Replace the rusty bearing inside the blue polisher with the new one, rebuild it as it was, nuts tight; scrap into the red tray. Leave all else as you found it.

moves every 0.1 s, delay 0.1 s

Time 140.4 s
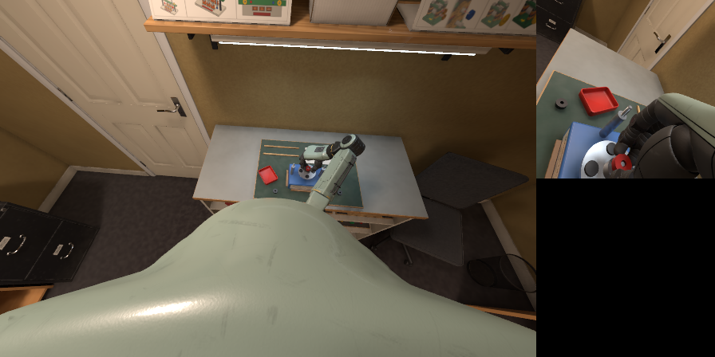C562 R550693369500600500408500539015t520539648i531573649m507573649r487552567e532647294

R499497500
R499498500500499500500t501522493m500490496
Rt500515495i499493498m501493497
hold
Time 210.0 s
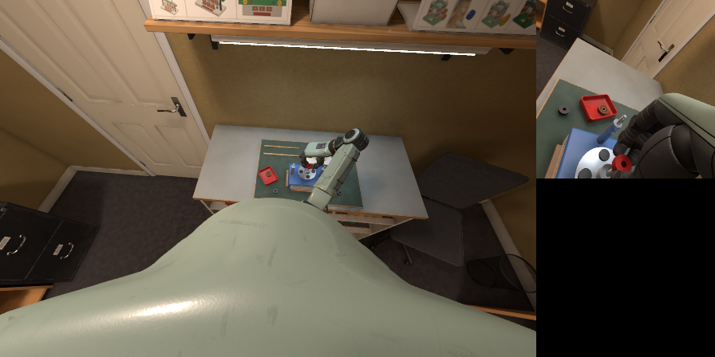C562 R550687369500600500411500545016t519538648i531573650m507573650r486552567e531648291

R500504500500496500500
R501510500500492500500
R501511500500491500500
R500509500500492500500
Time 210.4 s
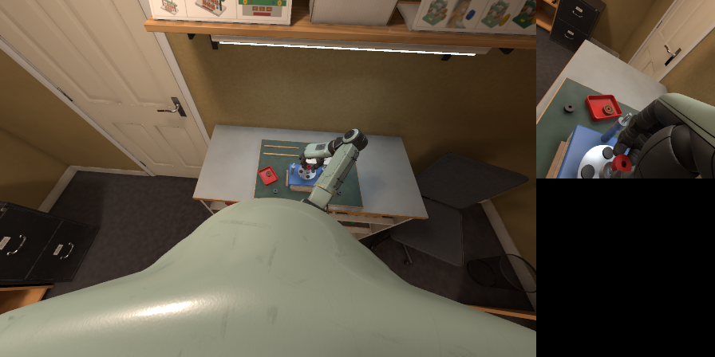C562 R550691369499600500407500537016t519538648i531572650m507573649r486552567e532647293

R500508500500493499500
R499511500500494499500
R500507500500497500500
Rt503514497i498492498
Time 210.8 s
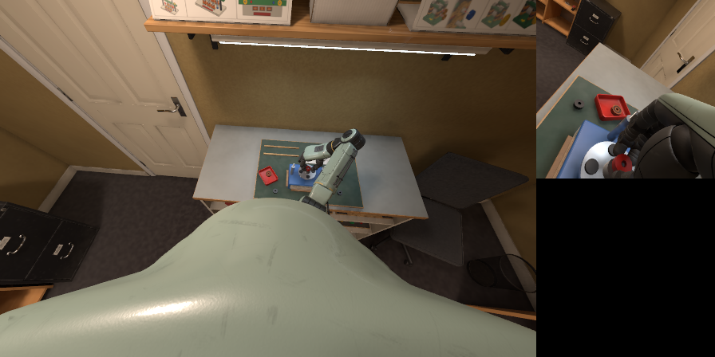C562 R550694369500600500404500529016t519538648i531573650m507573649r486552567e532646295

hold
hold
R500500499500516500500t503516495i498489496m500492496
R500501499500532500500t504524491i497485495m500488494r500500501
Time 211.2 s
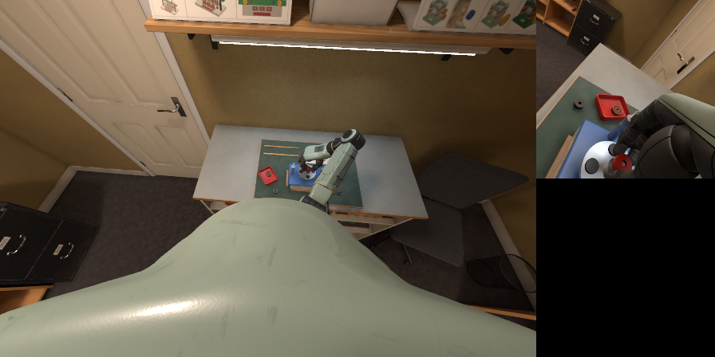C562 R550694369500600500407500538016t520538648i531573650m507573650r486552567e531647292

R500501499500541500500t504525491
R500500499500544500500i497485495
R499500499501544500500
R499501500501542500500
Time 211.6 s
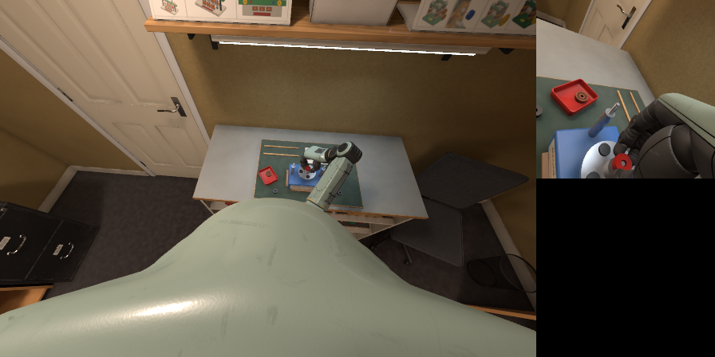C562 R550694369500600500448500585015t520539648i531573650m507573649r486552568e521657278

R499500500500540500500
R499500500500538500500
R500500500501537499500
R500500500501535499500
